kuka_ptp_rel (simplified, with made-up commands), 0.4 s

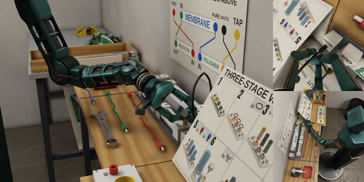R joints 54 18 84 -59 -40 -78, 394 -528 96, 48 -66 -58, 49 75 -45, 14, tips 0 -15 152, -13 -8 128, -14 8 153. Torso joints 657. Base. Camera -184 -1300 538, 44 83 -34, 88 -48 -3

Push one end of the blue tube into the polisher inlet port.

PTP_REL {A1 -0.11, A2 -7.31, A3 18.74, A4 9.53, A5 -7.06, A6 -13.19}
GRIP(14.6)
SET_thumb({thumb_x 0.0, thumb_y -1.0, thumb_z 0.9})
